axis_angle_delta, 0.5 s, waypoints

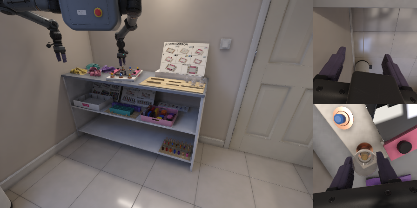R 580 -35 905, -1 0 -100, -87 49 1, 46. L 301 450 991, 0 0 -100, -53 -85 0, 76. Base. Camera -1108 -375 1239, 90 -2 -44, -2 -100 1

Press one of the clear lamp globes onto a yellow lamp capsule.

right position: 0.0 0.0 -2.2; rotation: -0.03 -0.02 1.00 12.4; gripper: 3.6
left position: 0.0 0.0 0.1
base: 0.0 0.0 0.0
